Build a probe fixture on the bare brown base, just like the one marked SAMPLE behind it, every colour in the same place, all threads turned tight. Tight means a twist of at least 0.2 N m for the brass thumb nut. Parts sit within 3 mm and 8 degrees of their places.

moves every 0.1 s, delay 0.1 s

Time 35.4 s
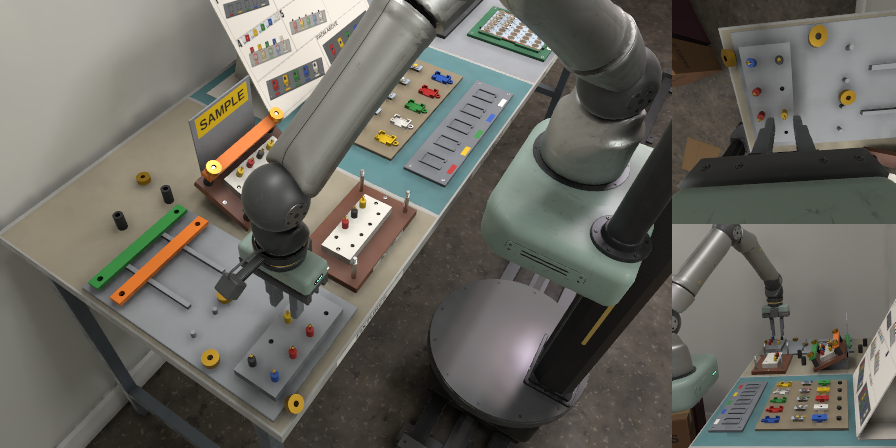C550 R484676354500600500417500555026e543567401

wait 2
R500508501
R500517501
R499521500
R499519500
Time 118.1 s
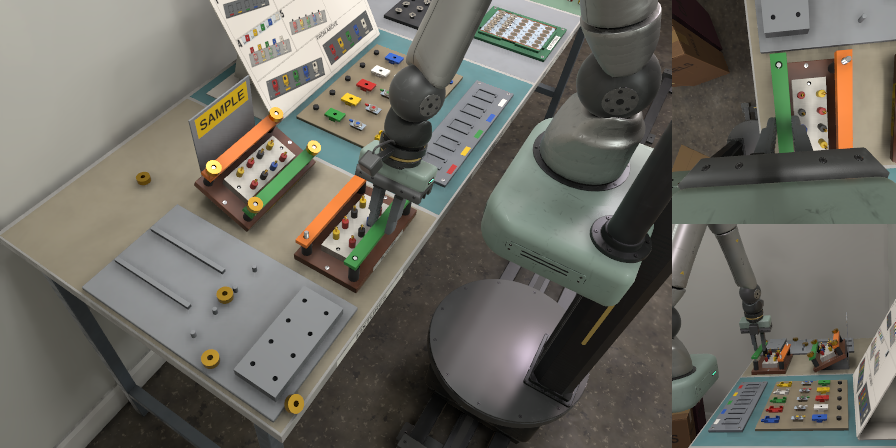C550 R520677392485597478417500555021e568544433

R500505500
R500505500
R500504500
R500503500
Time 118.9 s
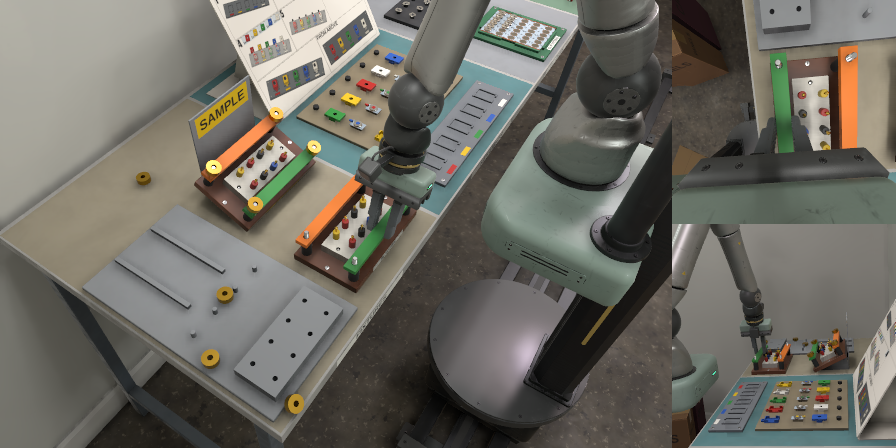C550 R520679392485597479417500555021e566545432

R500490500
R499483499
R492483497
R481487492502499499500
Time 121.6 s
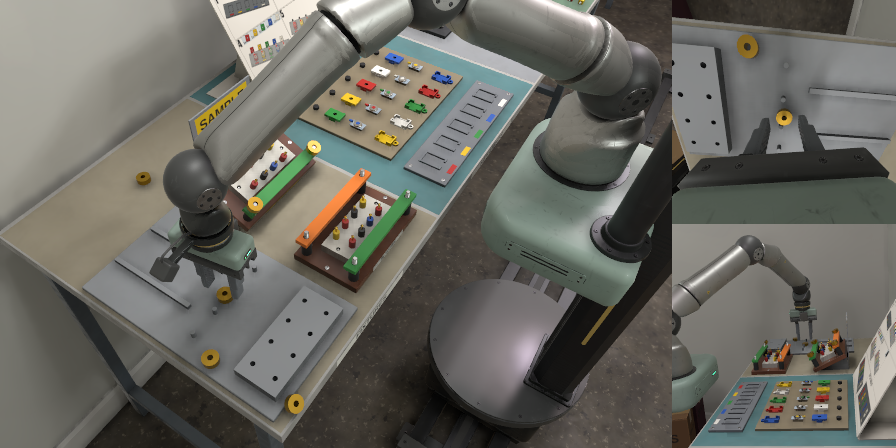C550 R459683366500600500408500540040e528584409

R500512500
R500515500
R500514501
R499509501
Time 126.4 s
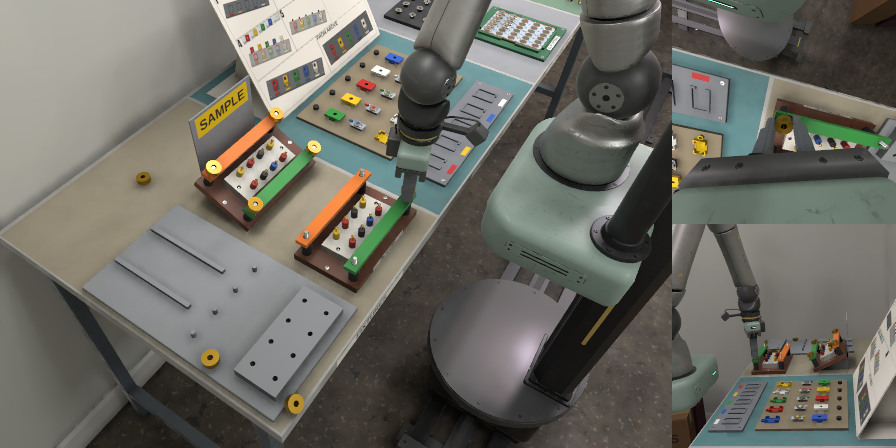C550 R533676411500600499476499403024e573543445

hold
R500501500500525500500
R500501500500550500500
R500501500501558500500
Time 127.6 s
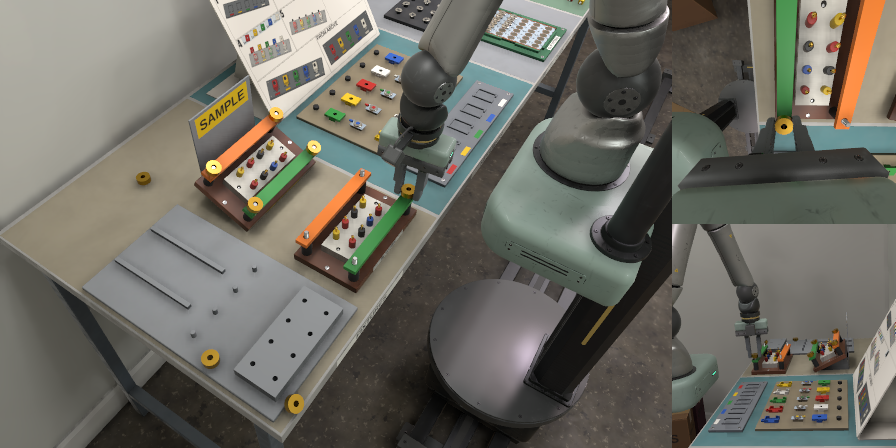C550 R533677411499600500424499565024e576540429

R500501501500559500500
R500501500500559500500
R500501500500559500500
R500501500500558500500
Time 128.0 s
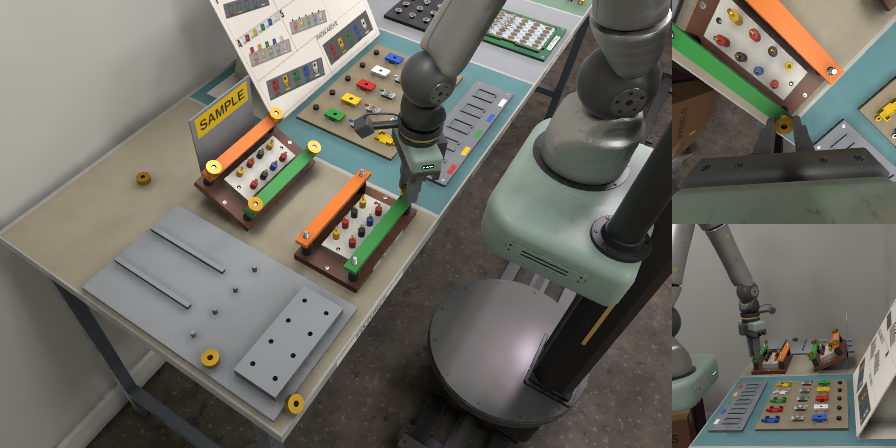C550 R533677411499600500502500600024e577540424

R500501500500558500500
R500501500500559500500
R500501500500559500500
R500501500500559500500
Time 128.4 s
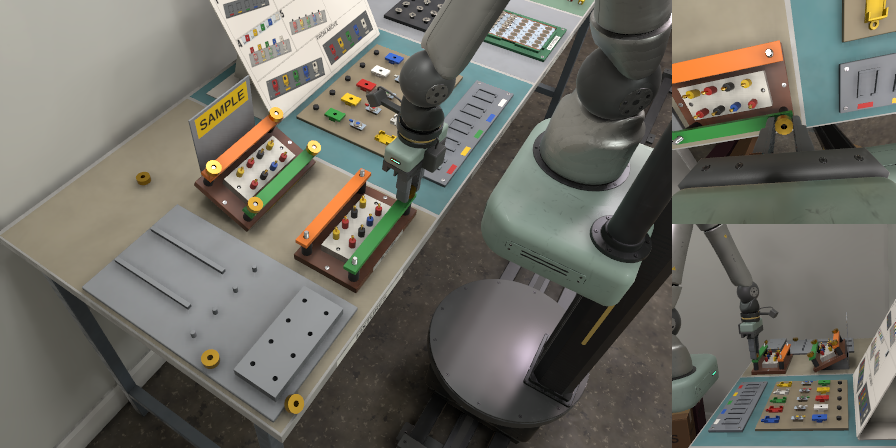C550 R533677411500600501572499570024e578540421

R500501500500559500500
R500501500500559500500
R500501500500559500500
R500501500500558500500
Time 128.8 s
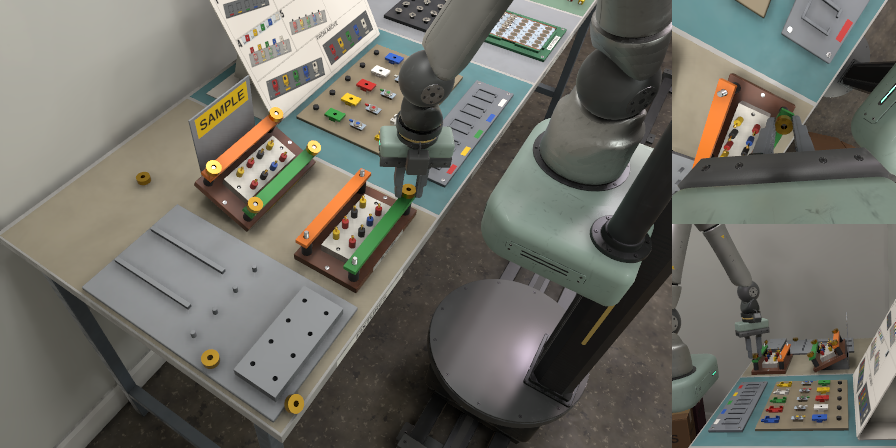C550 R533677411501600500597499477024e579540416

R500501500500554500500
R500501500500534500500
R500501500500512500500
hold
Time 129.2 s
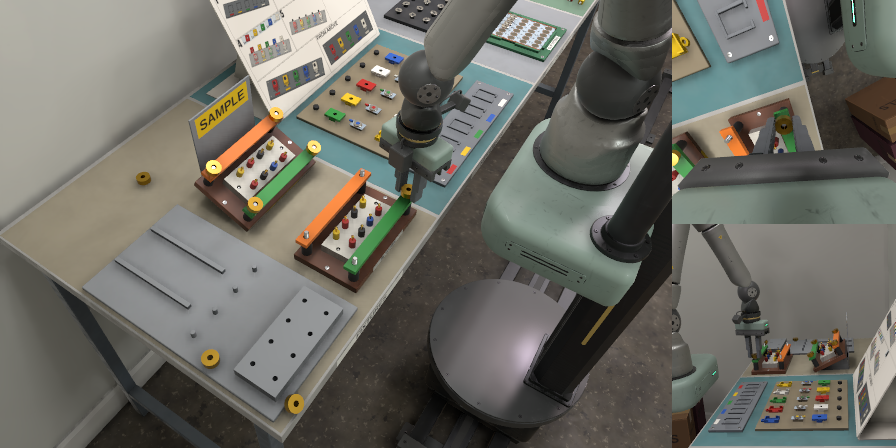C550 R533677411501600500566499425024e579540413

hold
R500501500500475500510
R500501500500450500500
R500501500500441500500
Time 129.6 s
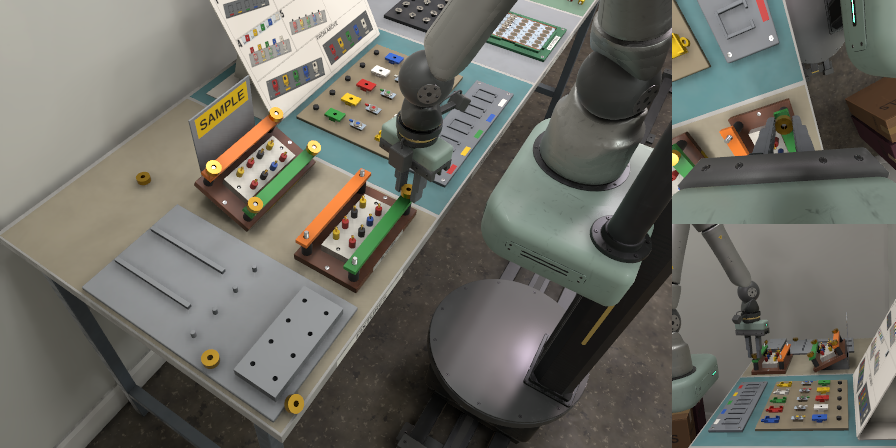C550 R533677411501600500581500442033e579540415

R500500500500440500500
R500500500500440500500
R500500500500441500500
R500500500500441500500
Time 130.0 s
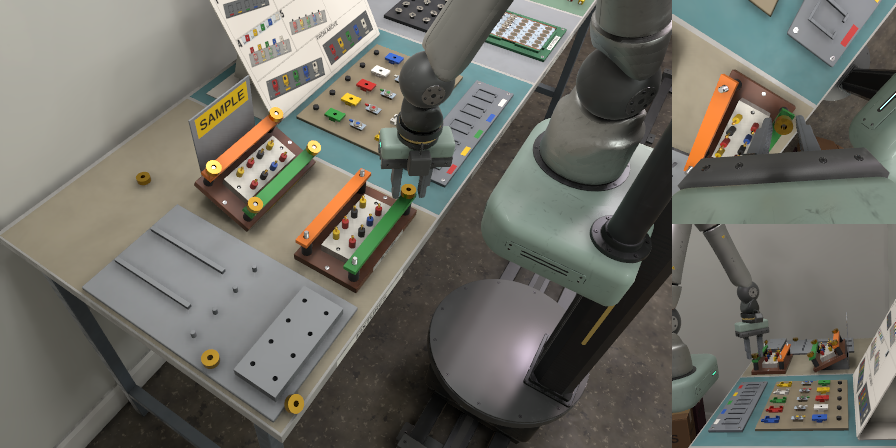C550 R533677411500600501599500517034e578540418

R500500500500441500500
R500500500500441500500
R500500500500441499500
R499500500500441499500
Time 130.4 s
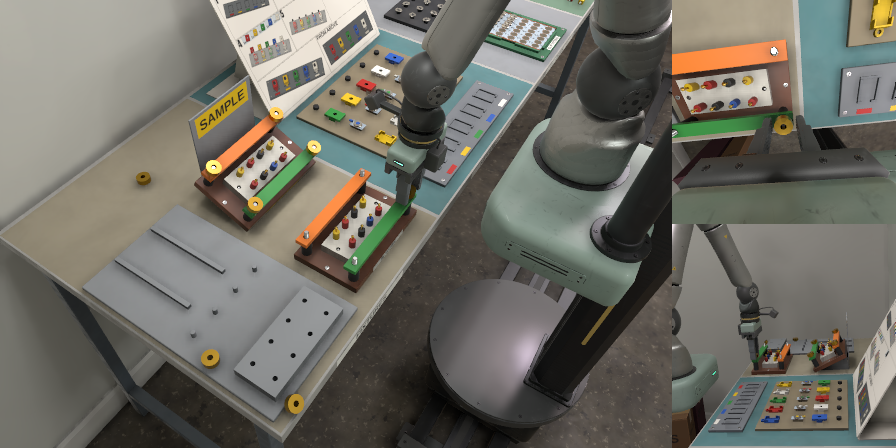C550 R533677411499600501548500588034e577540423

R499500500500441500500
R500500500500441500500
R501500500500441500500
R500500500500442500500
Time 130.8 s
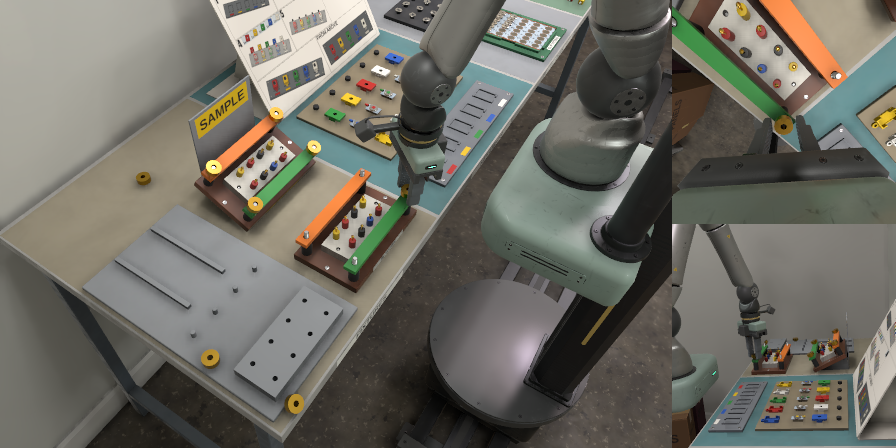C550 R533677411499600500451499587034e576540428

R500500500500442499500
R500500500500441499500
R500500500500441500500
R500500500500441500500
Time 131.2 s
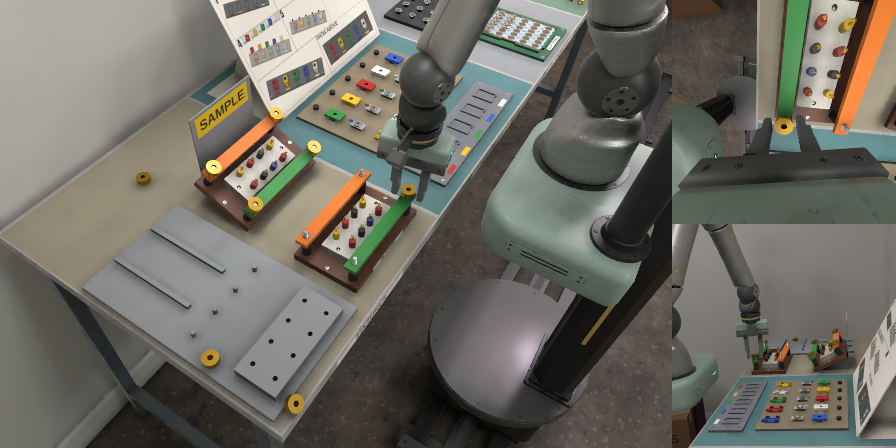C550 R533677411500600500404500528034e575541432

R500500500500441500500
R500500500500441500500
R500500500500441500500
R500500500500441500500e496503514
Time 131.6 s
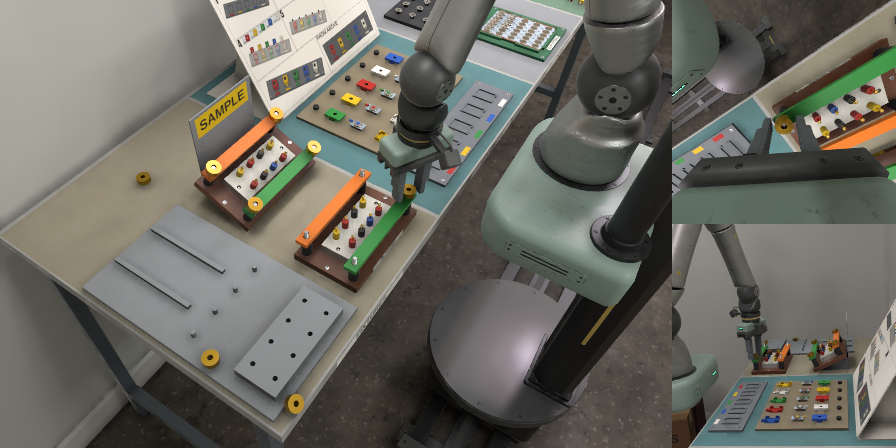C550 R533677411500600500426500433034e573543441

R500500500500442500500
R501500500500441500500
R500501500500445500500
R500500500500466500500
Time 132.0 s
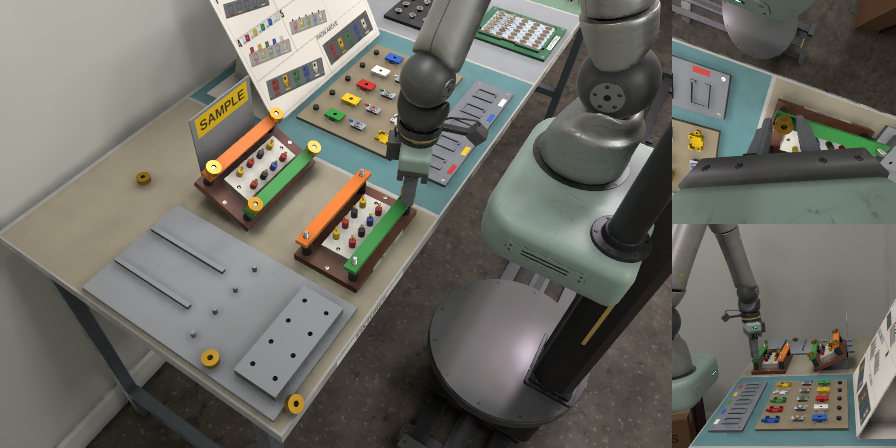C550 R533677411500600500505500400034e571545448

hold
R500500500500499500500
hold
R500500500500504500486
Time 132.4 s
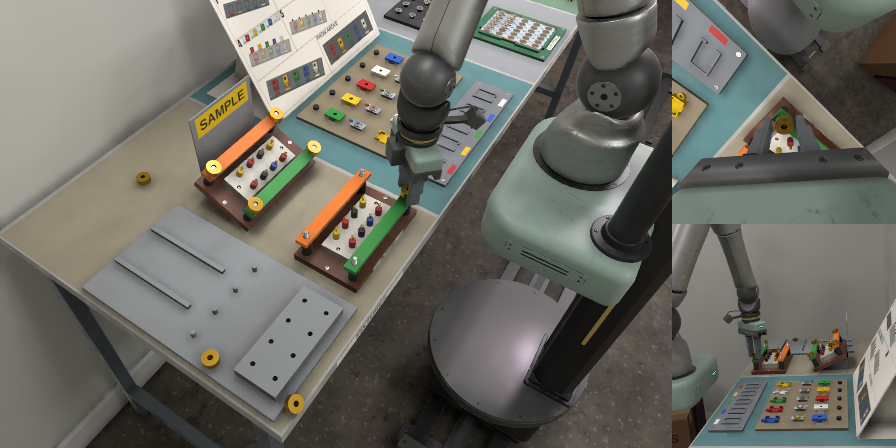C550 R533677411500600500525500403034e570545450

R500500500500525500500
R500500500500547500500
R500500500500558500492
R500500500500560500500
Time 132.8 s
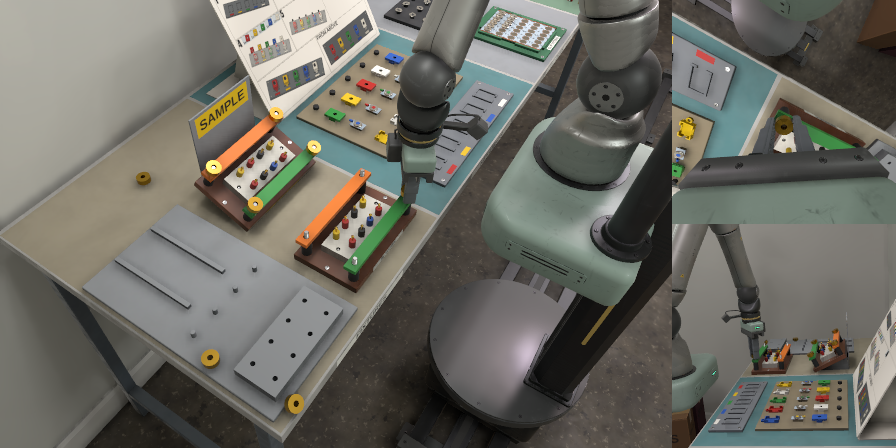C550 R533677411500600500477500403024e572543444

R500500500500559500500
R500500500500559500504
R500500501500559500500
R500500501500559500500
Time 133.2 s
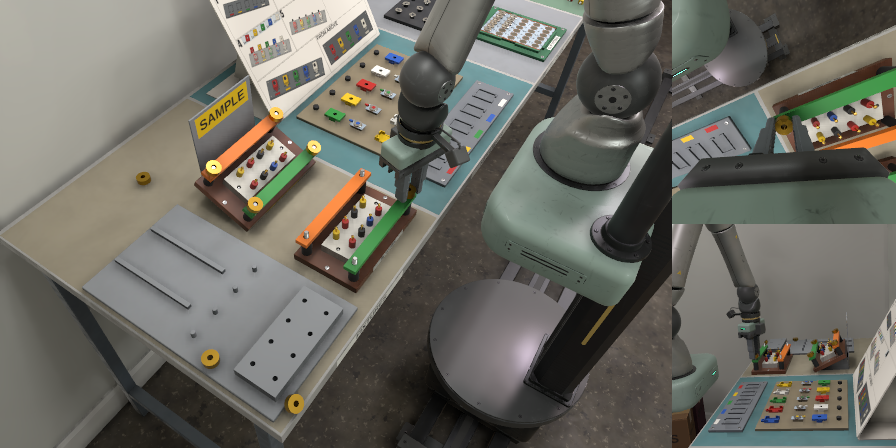C550 R533677411500600500415500448023e573542438

R500500501501559500500
R500500501501559500500
R500500501500559500500
R500500501500559500500
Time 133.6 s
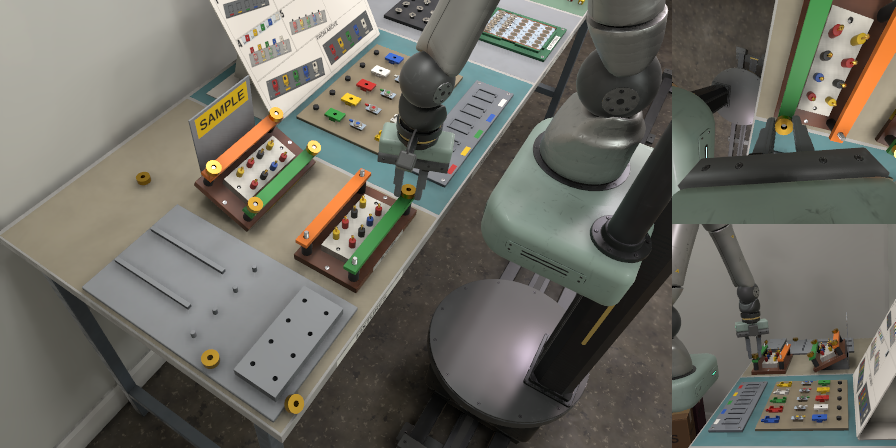C550 R533677411500600500410500544024e575541430

R500500501500559500500
R500500500500559500500
R501500500500559500500
R501500500500559500500
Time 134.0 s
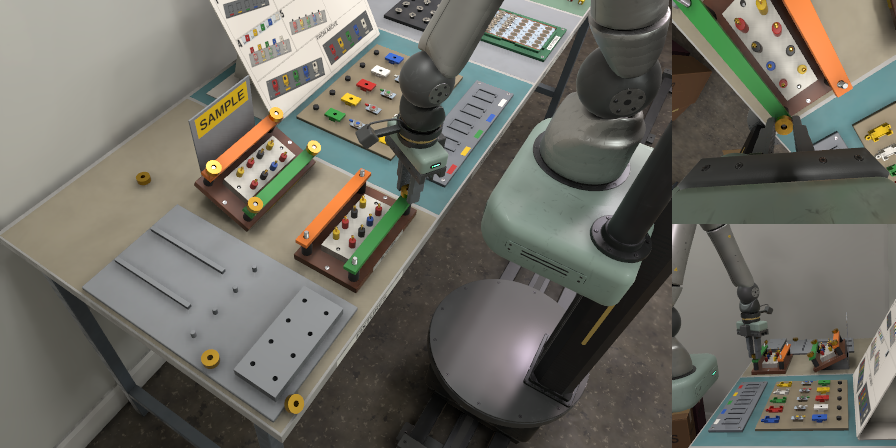C550 R533677411500600500479500598024e576540425

R501500500500559500500
R501500500500559500500
R501500500500559500500
R501500500500559500500
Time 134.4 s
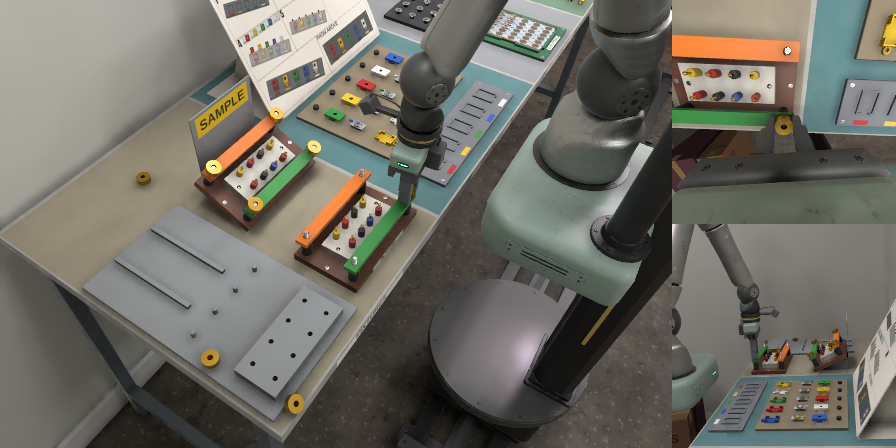C550 R533677411500600500563500578024e577540421

R500500500500558500500
R500500500500559500500
R500500500500559500500
R500500500500559500500
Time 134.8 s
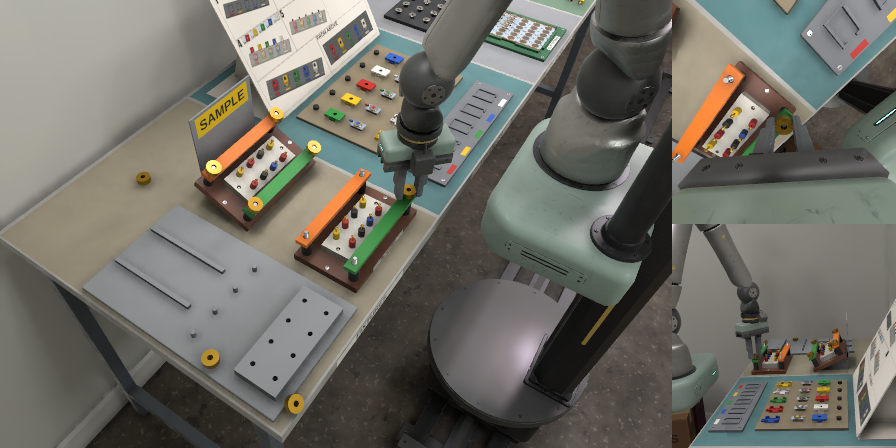C550 R533677411500600500600500499024e578540417

R500500500500559500500
R500500500500555500500
R500500500500534500500
hold
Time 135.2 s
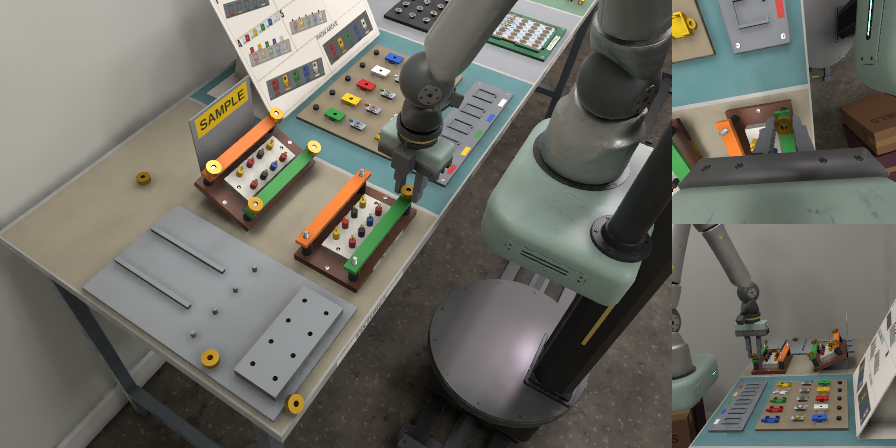C550 R533677411500600500572500431024e579540413

hold
R500500500500500500500
hold
R500500500500496500510
R500500500500475500500
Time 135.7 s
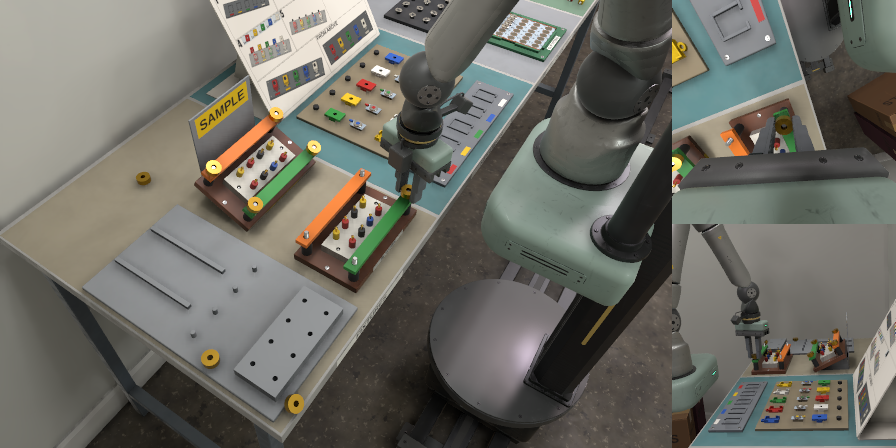C550 R533677411500600500565500424024e579540413

R500500500500453500500
R500500500500443500500
R500500500500441500500
R500500500500441500500
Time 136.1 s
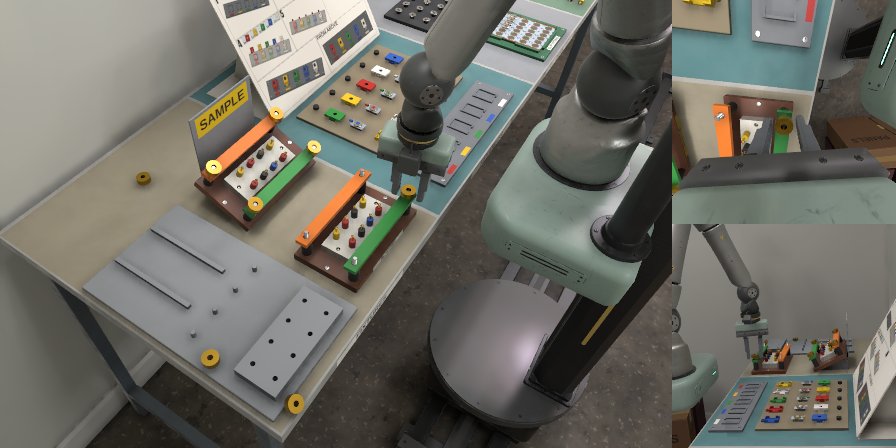C550 R533677411500600500599500483034e578540417

R500500500500441500500
R500500500500441500500
R500500500500441500500
R500500500500441500500
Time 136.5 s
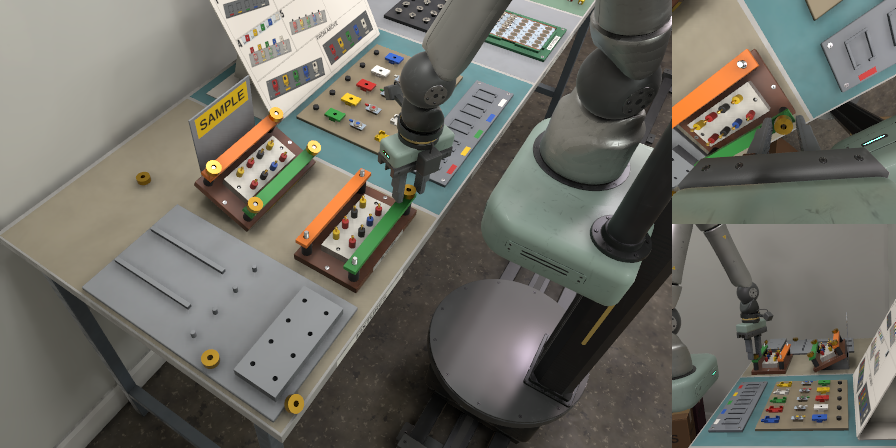C550 R533677411500600500582500558034e577540420

R500500500500441499500
R500500500500441499500
R499500500500441500500
R500500500500441500500
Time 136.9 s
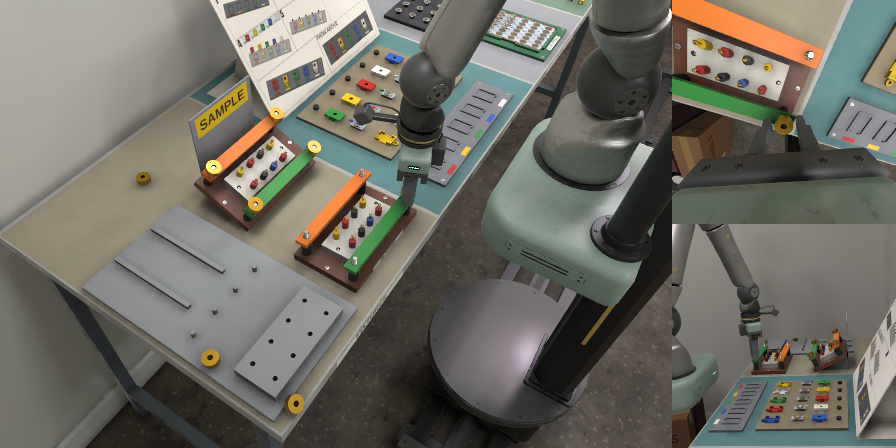C550 R533677411500600500505500600034e576540425

R500500500500441500500
R500500500500441500500
R500500500500441500500
R500500500500441500500
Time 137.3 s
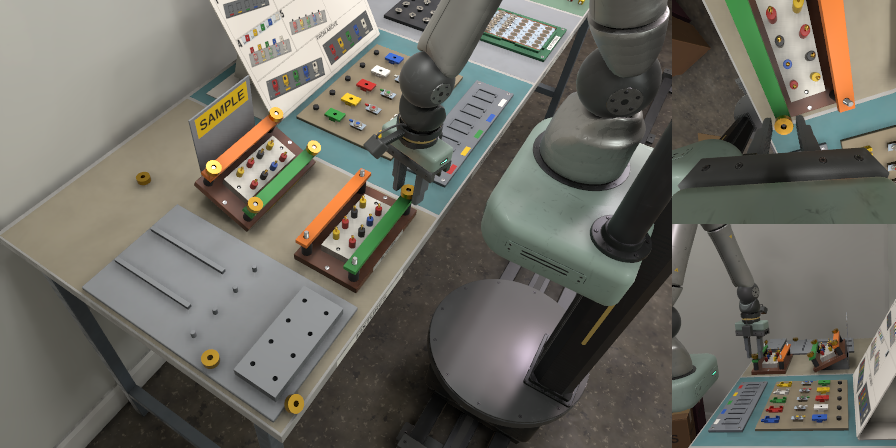C550 R533677411500600500425500566034e575540430

R500500500500441500500
R500500500500441500500
R500501500500442500500
R500500500500442500500
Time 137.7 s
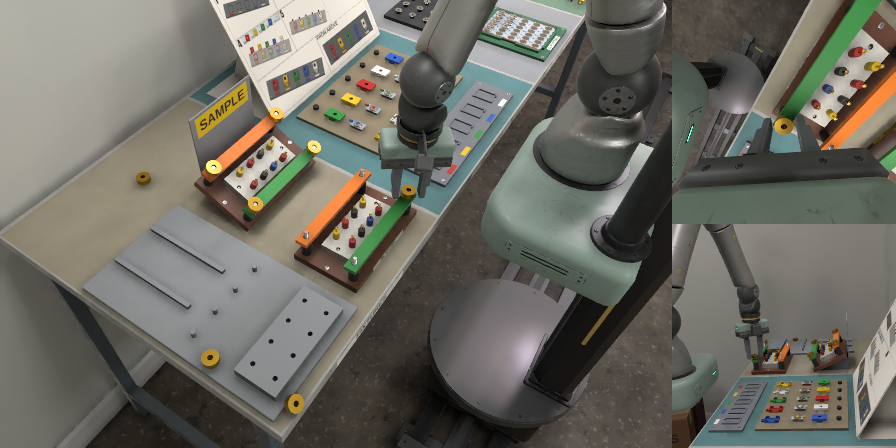C550 R533677411500600500404500472034e573542437

R500500500500441500500
R500500500500441500500
R500500500500441500500e497505515
R500500500500441500500
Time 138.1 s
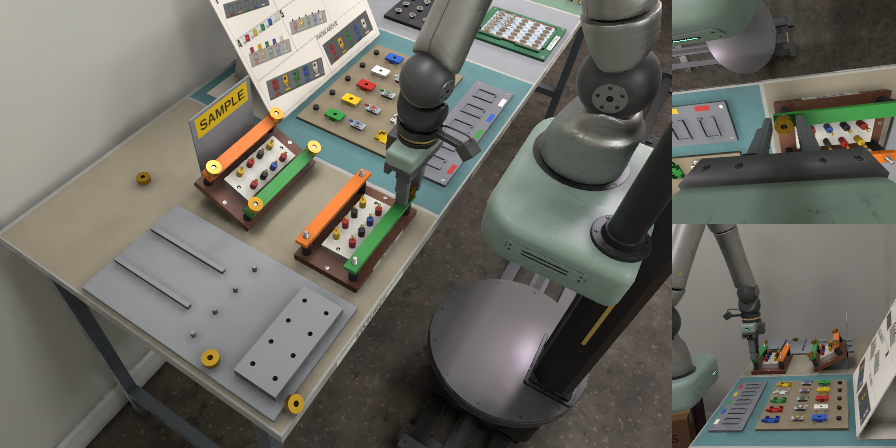C550 R533677411500600500461500408034e571544444

R500500500500445500500
R500500501500467500500
R500500500500489500500
R500500499500498500500
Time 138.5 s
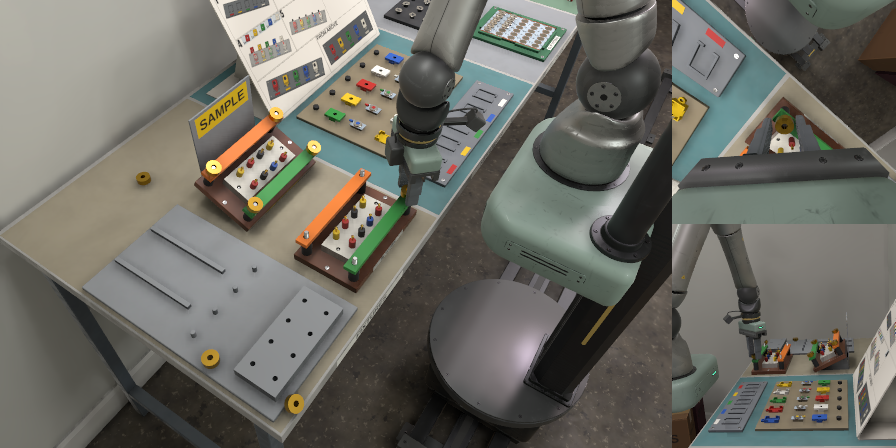C550 R533677411500600500524500403034e570546450

hold
R500500500500505500486
R501501500500525500500
R500501500500547500500
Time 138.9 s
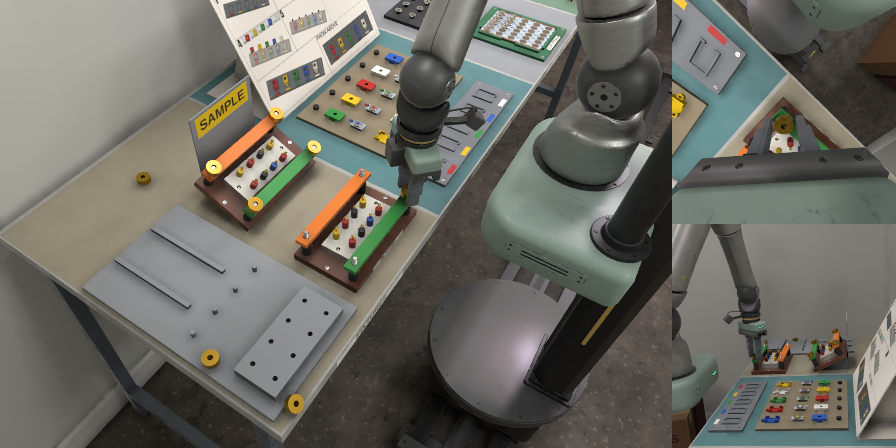C550 R533677411500600500517500401034e571545448

R500500500500557500500
R500499500500559500500
R500500500500559500500
R500500500500559500500
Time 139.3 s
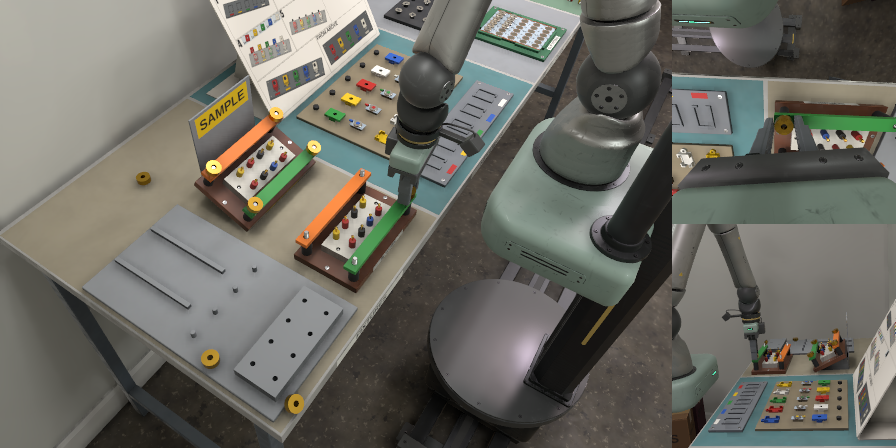C550 R533677411500600500437500422025e573542440

R500500500500559500500
R500500500500559500500
R500500500500559500490
R500500500500559500500
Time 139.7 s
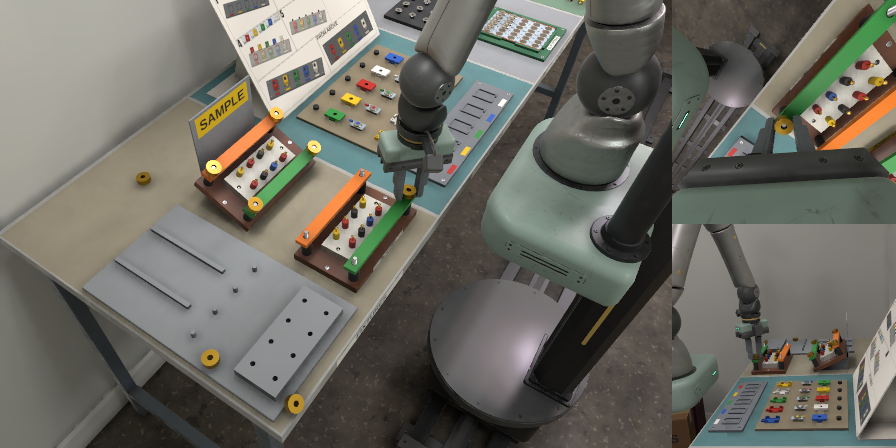C550 R533677411500600500401500490025e574541434

R500500500500559500500
R500500500500558500500
R500500500500558500500
R500500500500559500500
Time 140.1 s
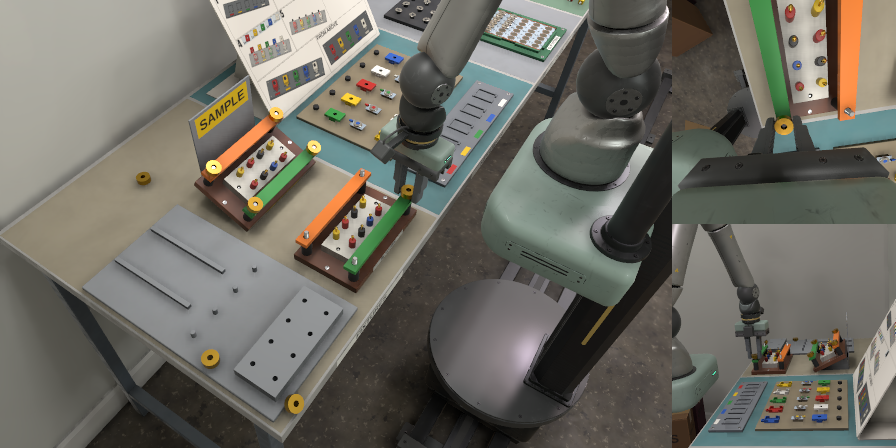C550 R533678411500600500438500578025e576541428

R500500500500559500500
R500500500500559500500
R500500500500559500500
R500500500500559500500
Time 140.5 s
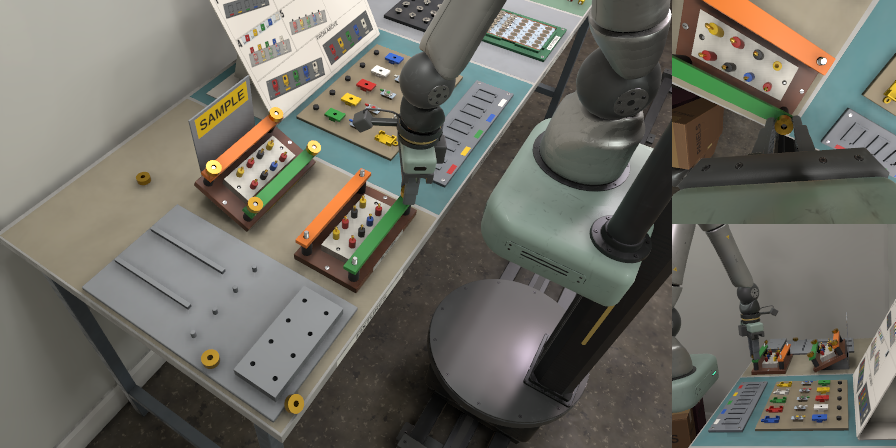C550 R533678411500600500523500597025e577540423

R500500500500559500500
R500500500500559500500
R500500500500559500500
R500500500500559500500
